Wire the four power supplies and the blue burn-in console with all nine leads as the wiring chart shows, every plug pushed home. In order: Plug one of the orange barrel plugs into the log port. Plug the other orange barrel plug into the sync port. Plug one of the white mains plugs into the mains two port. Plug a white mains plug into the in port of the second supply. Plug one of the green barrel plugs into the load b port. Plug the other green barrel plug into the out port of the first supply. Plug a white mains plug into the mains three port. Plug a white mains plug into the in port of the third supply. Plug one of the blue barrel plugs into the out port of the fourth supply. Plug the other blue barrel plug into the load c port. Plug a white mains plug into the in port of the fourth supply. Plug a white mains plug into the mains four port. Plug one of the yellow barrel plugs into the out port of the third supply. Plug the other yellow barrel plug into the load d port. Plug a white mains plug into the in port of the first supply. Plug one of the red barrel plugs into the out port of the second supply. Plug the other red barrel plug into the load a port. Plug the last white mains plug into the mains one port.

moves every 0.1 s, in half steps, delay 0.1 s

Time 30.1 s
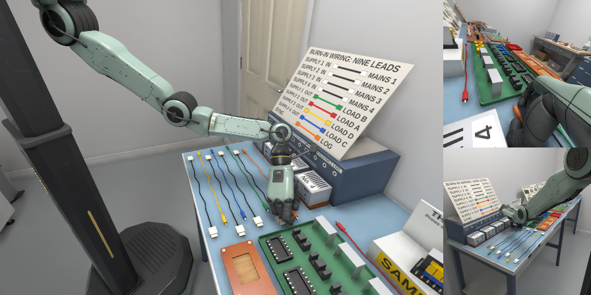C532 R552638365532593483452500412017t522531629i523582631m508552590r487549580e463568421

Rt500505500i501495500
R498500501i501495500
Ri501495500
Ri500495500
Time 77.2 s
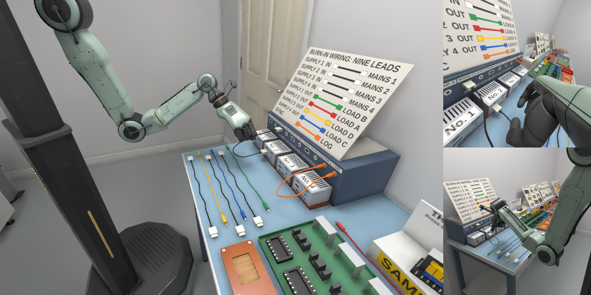C532 R522608441529594518554499416014t522533628i523580630m508552589r487548580e409593441

R479500515503464500500
R480506517500466500500
R482510518502466499500
R482514518502464499500
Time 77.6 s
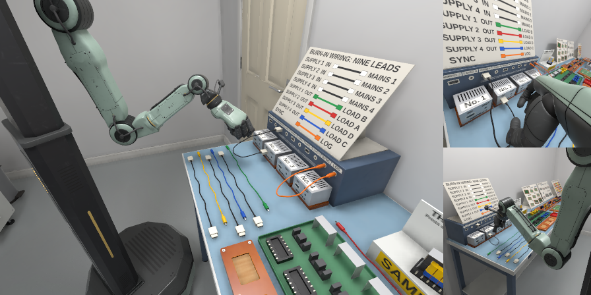C532 R516607444523594526575500434014t522533628i523580630m508552589r487548580e402595439

R482518518500464500500
R483522517501466502500
R487524519503466500500
R487526519502464499500
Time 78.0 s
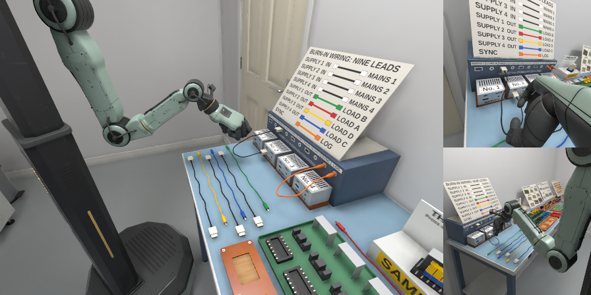C532 R512611449515594531590500457014t522533628i523580630m508552589r487548580e396595437

R486526517502464499500
R486524517500466500500
R487524519500466500500
R487524522503464500500
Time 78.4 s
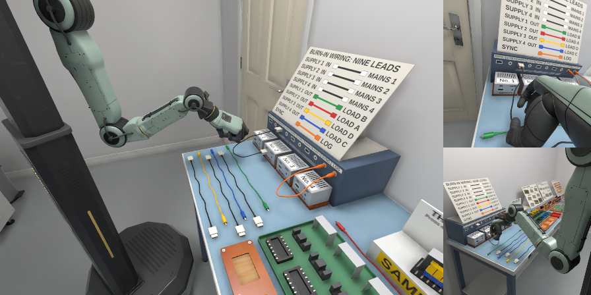C532 R508617453506594535599500484014t522533628i523580630m508552589r487548580e394595437

R486526520501464502500
R487526519500466500500
R487524519501466502500
R487526516501468502500
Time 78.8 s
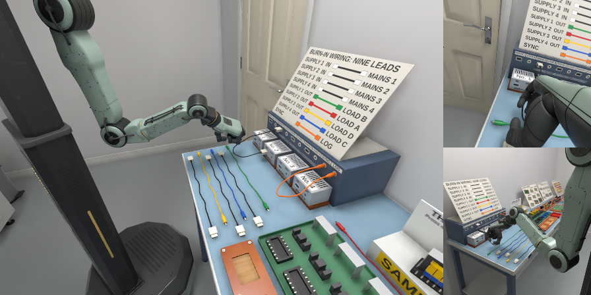C532 R505622458496594535599500511014t522533628i523580630m508552589r487548580e396595436

R490532513500474500500
R492534512500480500500
R495520507
hold
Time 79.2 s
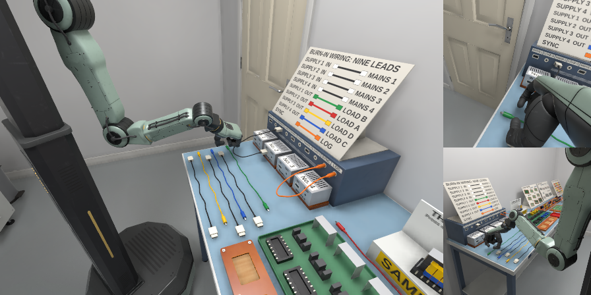C532 R502629461488593534595500532014t522533628i523580630m508552589r487548580e398595436

hold
hold
R502512509501500502500t500503500i500497500
R504524517t500502499i500498499r500500499
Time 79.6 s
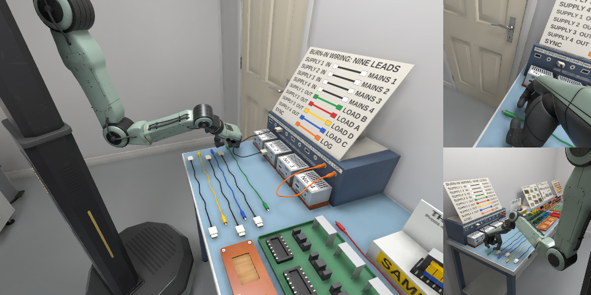C532 R502630462488593534595500532014t522533628i523580630m508552589r487548580e398595436

R506528519502498499500t500508497i501493497m500500497r500500497
R502530514t500501500i500498500m499500500r499500500
R501526507t500501500i500498500r500500501
R500520503t501506498i501494498m500500498r500501498
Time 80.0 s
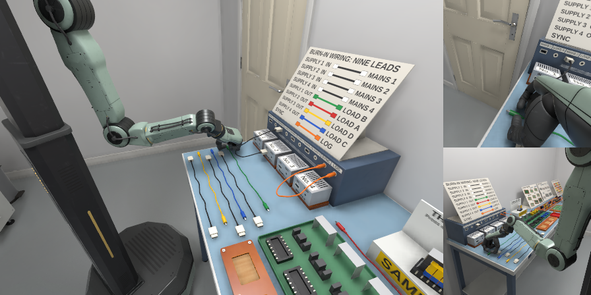C532 R503637465488593535594500534007t522538627i524575629m508552588r486548579e398595436

Rt500499501i500501501m500500501r500500501
hold
hold
hold
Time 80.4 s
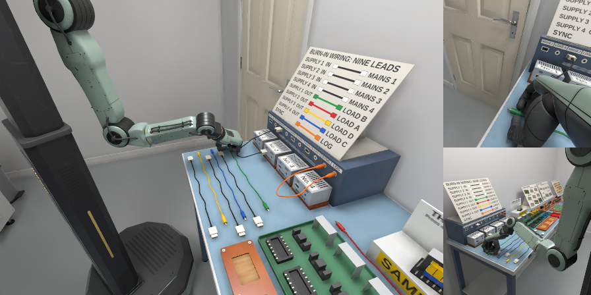C532 R503639465488593535594500533007t523537628i524575630m508552589r486548580e398595436

hold
Rt500501500i500498500
Rt500505500i500495500
hold
Ri501495500
Ri501495500
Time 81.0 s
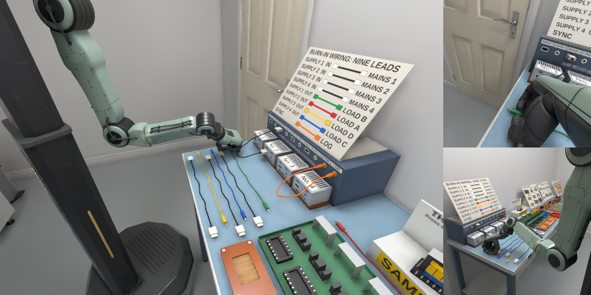C532 R503638465488593535594500533003t523540628i524572631m508552590r486548580e398595436

Rt500502500i501495500
Rt500498500i500499500
Rt500508496i501492495m500500498r500500498
Rt502517491i503484490m500500496r500500496
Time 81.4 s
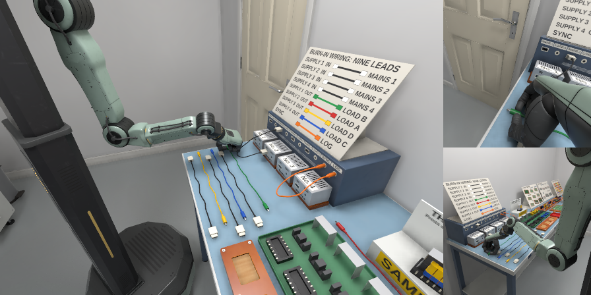C532 R503638465488593535594500533000t523541629i525568631m508552590r486548580e398595436

Rt503523487i504479486
R500498500m500500496r500500496
R501484504500504500500t503521489i504480488m500500496r500500497
R503468510500508500500t502517491i503483490m501500496r500500497
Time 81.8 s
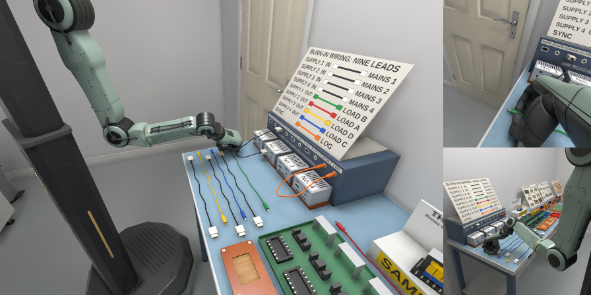C532 R503638465488593535594500533000t523543628i525567630m508552585r486548576e398595436

R505462522500514500500t501513494i502486493m501500496r500501497
R507462536500522500500m500500496r500501497
R509464548497528500500t502516492i502484491m500500496r500501497
R513468552497532500500t503519489i501483488m500500497r500501497
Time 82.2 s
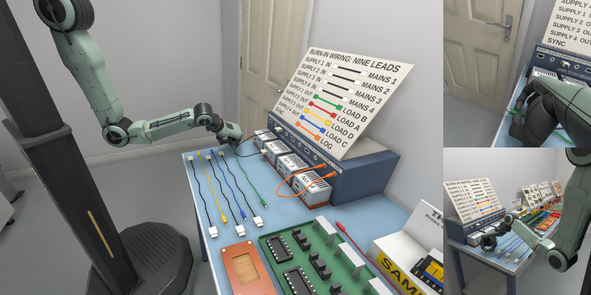C532 R505631470492593536597500522000t522543629i528566631m508552580r486549571e396595437

R514468554500534500500t503521488i502481487m500501498r500501497
R515466551500536500500t504523486i504479485r500501498
R512460532498536501500t504524486i505478485m500502499r500501499
R510452505498534501500m500501499
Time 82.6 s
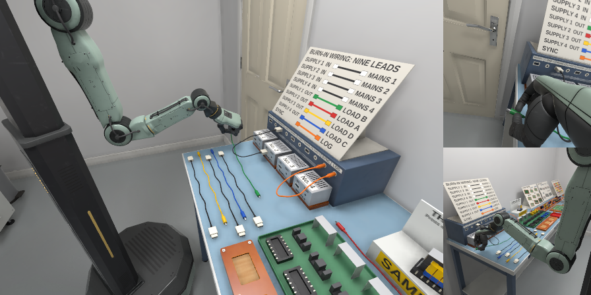C532 R508623482501594535600500496000t522543629i525566631m508553576r486551568e397595439

R510444468500534503500i505478484
R513442441501534507500
R525452434501534507500
R537464439501534507500
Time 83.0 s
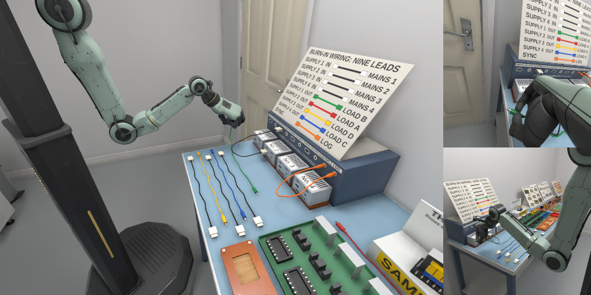C532 R511611476508594534595503469000t522544629i525566631m508554575r486551567e401595441

R544476447501534507500
R549482450501534507500
R551484451502536509500
R550484454502536509500
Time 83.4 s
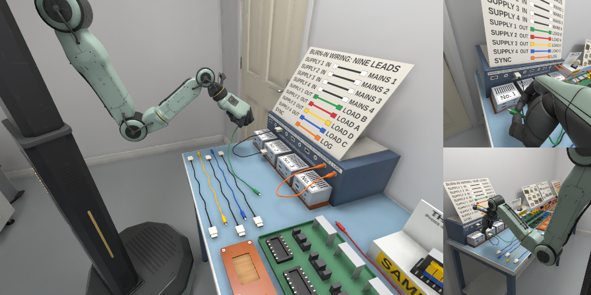C532 R520605464512594533583508445000t522544629i525566631m508554575r486551567e412592442

R550484454502534506500
R550484454501534504500
R550488454502536506500
R551494459504534505500
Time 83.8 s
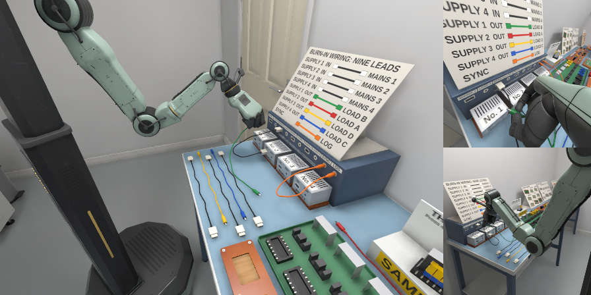C532 R532602453516594531565514425000t522544629i525566631m508554575r486551567e426588443

R550504463504534505500
R548514464504534505500
R546522471504532502500
R546528479503526500500
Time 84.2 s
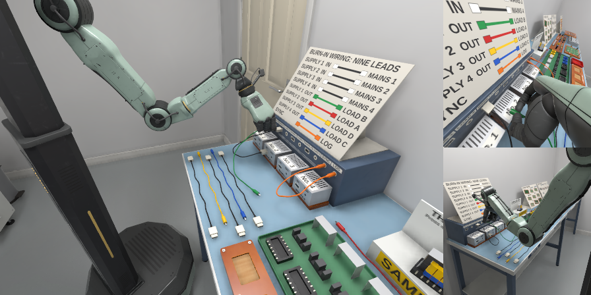C532 R543603444520593530542520411000t522544629i525566631m508554575r486551567e438582443

R541530489501518502500
R530528498
R517516501500504500500
R504504502
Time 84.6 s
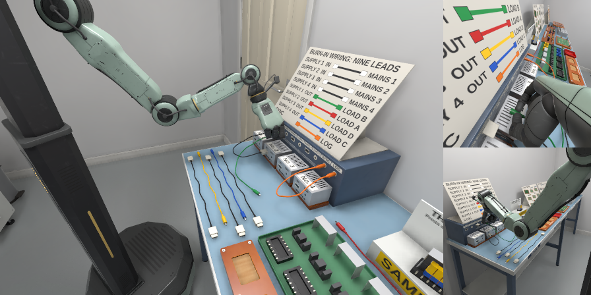C532 R552609441523593529529522407000t522544629i525566631m508554575r486551567e445577443

R498498501500500497500t503522487i505479485
R498500501t502518490i504482488m500500499r500501499
Rt501514493i503486491m500501498r500501498
Rt501511495i502488493
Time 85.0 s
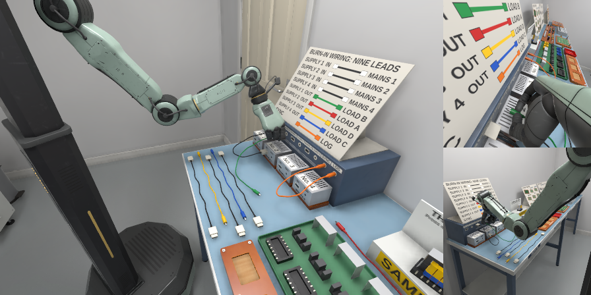C532 R553610442524593529528522407000t522543629i525566631m508554575r486552567e445577444

Rm500500501r500501500
Rt501511494r500500501
R500500500498500501500
R507500502497502505500
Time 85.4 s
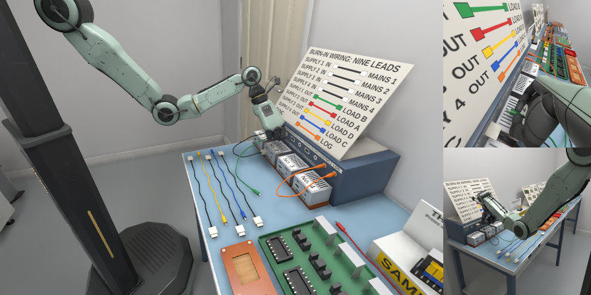C532 R553610442524593529528522407000t522543629i525566631m508554575r486553566e445577444

R513500502495504507500
R514502504495504507500
R512502505497502505500
R510500505497502503500
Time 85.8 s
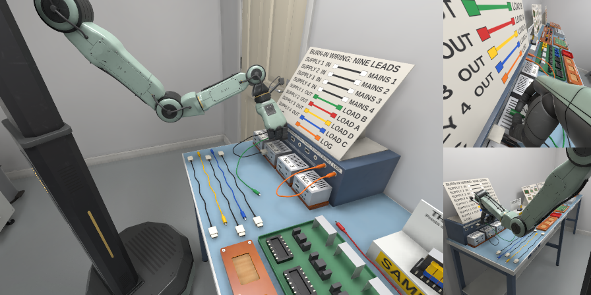C532 R555610442521594526525520405000t522543629i525566631m508554575r486552567e449574445

R508498503
R507500502
R506502500
R507500502
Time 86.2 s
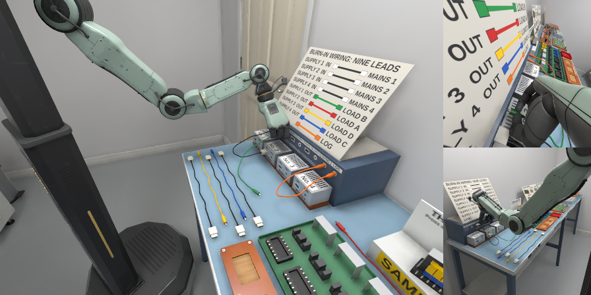C532 R557610443520595524524519405000t522543629i525566631m508554575r486552567e452572446

R507498502
Rt502513493i503486491
Rt502516492i503484490
Rt503518490i504482488
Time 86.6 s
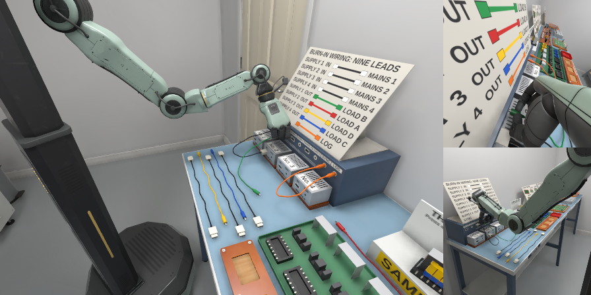C532 R558610443520595524524519405000t521543629i525566631m508554575r486552567e453571446

Rt503520489i504480486
Rt504522487i504478484
Rt504523486i505477483
hold
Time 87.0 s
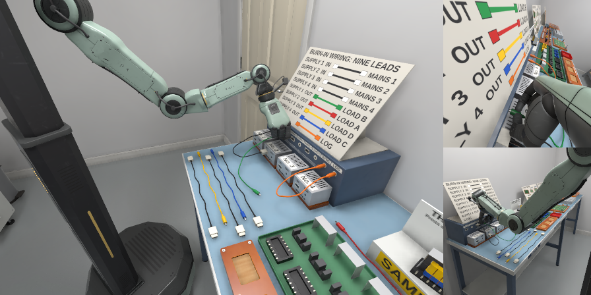C532 R558610443520595524524519405000t521543629i525566631m508554575r486552567e453571446

R507500505
R512500508500502500500
R516498510500504500500
R518498511500504500500
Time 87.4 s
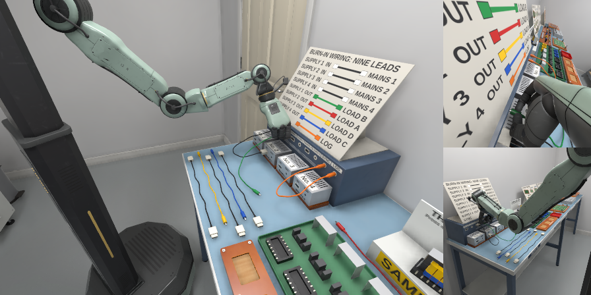C532 R558610443520595524523519405000t521544629i525566631m508554575r486552567e453570446

R518498511502504499500
R519498513
R516498510500500500500
hold
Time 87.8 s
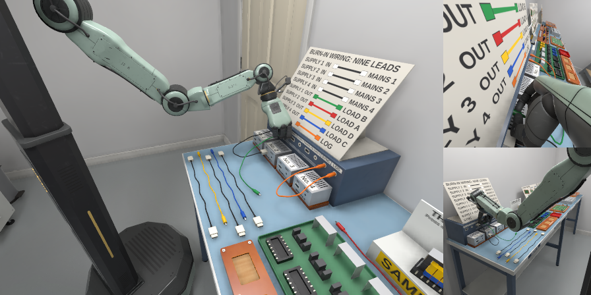C532 R560610444520595524520520404000t520544628i525566631m508554575r486552567e455569447

R511498507
R507500502
R507500502500498500500
Rt506523486i505478484
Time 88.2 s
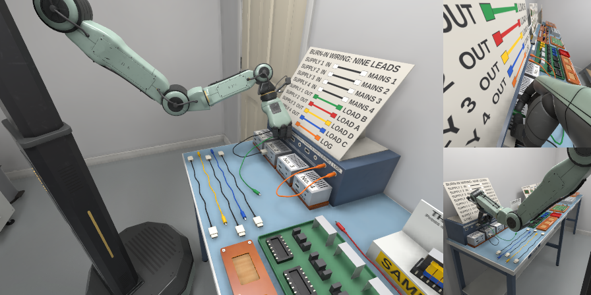C532 R560610444521595524520520404000t520544628i525566631m508554575r486552567e455569447

R507500505500498500500
hold
R505500503t504517491i504483489
R501500502t501505498i501495498
R500498500t500499500i500500501
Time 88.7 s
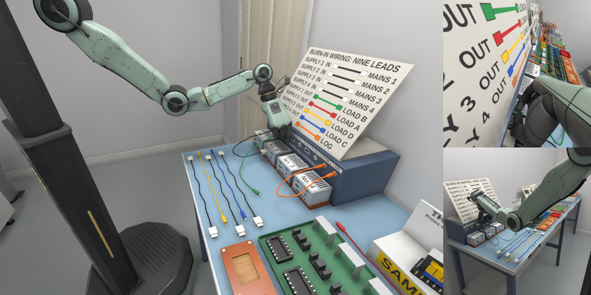C532 R560610444520595524521520404000t520544628i525566631m508554575r486552567e455569447

R500498500i500501500
R498496501t500499499
R495484497500502500500i500501499
R489470491499506498500t500497500i500503499
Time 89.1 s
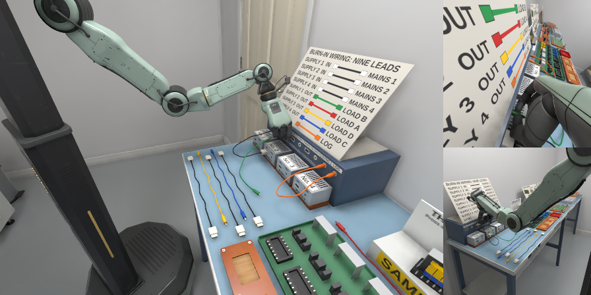C532 R560610444520595524521520404000t520542629i524568632m508554575r486552567e454569447

R480466480496514498500t500493501i499508499m500499505r500498504
R471470469496522498500t501494500m500499507r500497507
R465478459496528498500m500500507r500497509
R463488450493532498500t502500500m500500507r500498507
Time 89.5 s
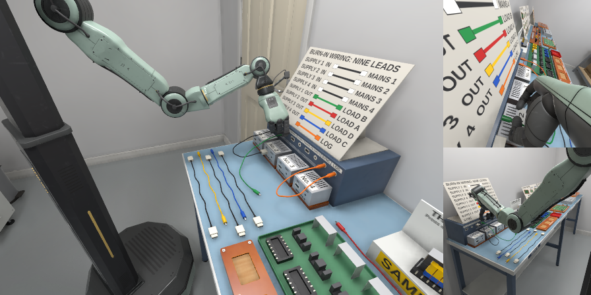C532 R556603439524595520511518402009t520536629i524575631m508553580r486550571e453571446

R462502446493534498500m500499506r500499505
R459514446493536498500m500499505
R459524446493536498500r500500502
R462528443493536498500
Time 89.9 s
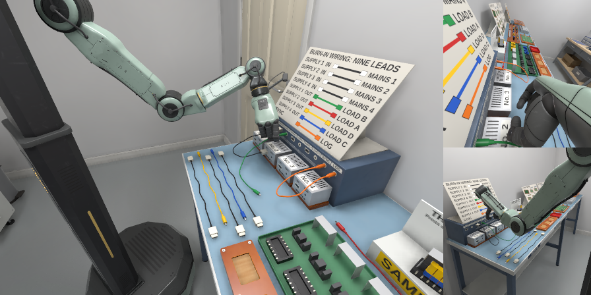C532 R547603427530595509486513402009t522536629i523576631m508552588r486548578e449574444

R460532442492536499500
R460532444493536501500
R462534446493536501500
R463538448491536502500
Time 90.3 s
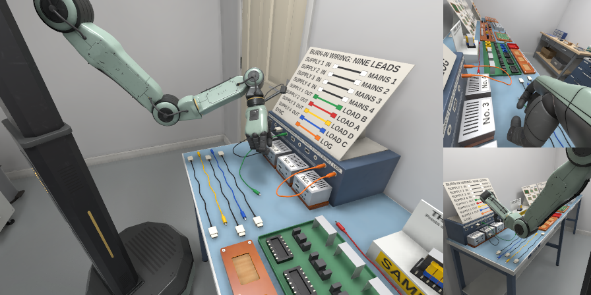C532 R539609414532595495460509409009t522536629i523576631m508552589r486548580e446576441

R467542452491536502500
R469546455493536501500
R470548459493534501500
R473548462494530502500
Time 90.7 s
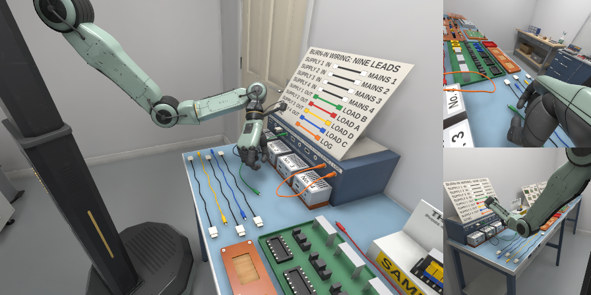C532 R531619402528594481436504423009t522536629i523576631m508552589r486548580e446577438

R478548469494524502500
R485544479496518501500
R491524489
R497506497500502500500
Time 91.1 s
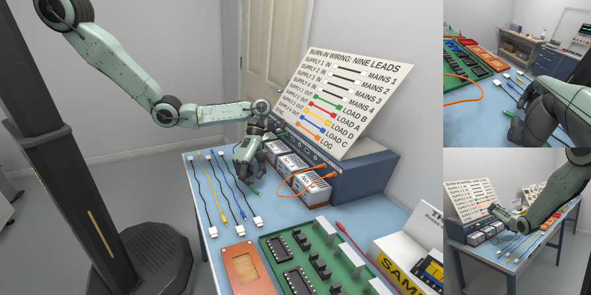C532 R526630395522593472422500437009t522536629i523576631m508552589r486548580e448575436

hold
hold
R502510493
R503522485500498500500
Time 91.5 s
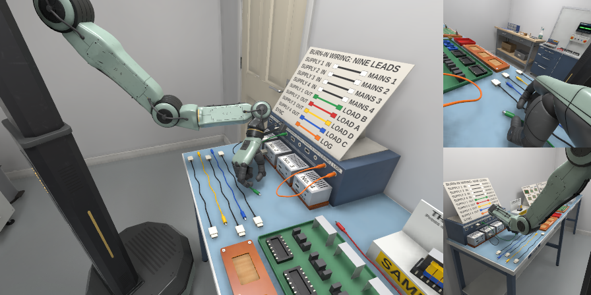C532 R525630394522593472422500438009t522536629i523576631m508552589r486548580e448575435

R503528485
R501528489
R500522494
R499518498
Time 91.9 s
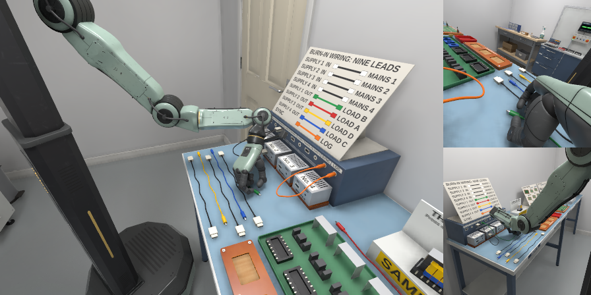C532 R526636391522593472422500437009t522536629i523576631m508552589r486548580e449574434

R498510501
hold
hold
hold
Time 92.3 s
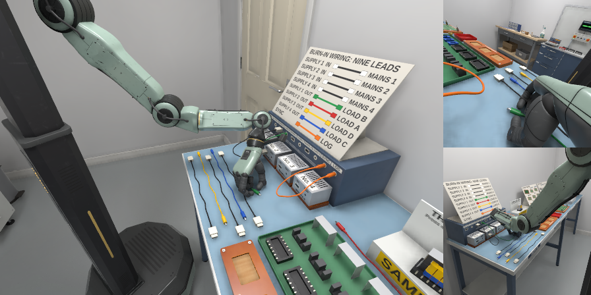C532 R526638391523593472422500437009t522536628i523576631m508552589r486548580e449574434

Rt500503500i501496500
Rt500504500i501495500
Ri501495500
Ri500495500
Ri500495500
